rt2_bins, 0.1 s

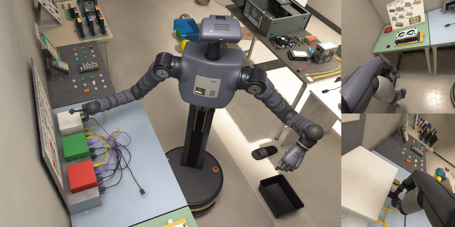R 189 -654 130, 3 -14 -99, -84 -55 5, 3, tips 15 34 124, 16 58 126, 7 45 63, -10 43 56, -22 42 51. L 365 401 292, -8 -18 -98, -90 43 0, 16, tips 15 -25 124, 15 -70 125, 6 -43 74, -10 -40 66, -21 -39 60. Base. Camera 1197 -1 1423, -67 -10 -74, -21 98 5

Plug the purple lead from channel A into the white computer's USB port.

0 128 128 128 132 130 129 255 128 128 128 128 128 128 128 128 128 128 128 128 128 128 128 128 128 128 128 128 128 211 128 128 128 128 128 128 128 128 128 128 128 128 128 128 128 128 128 128
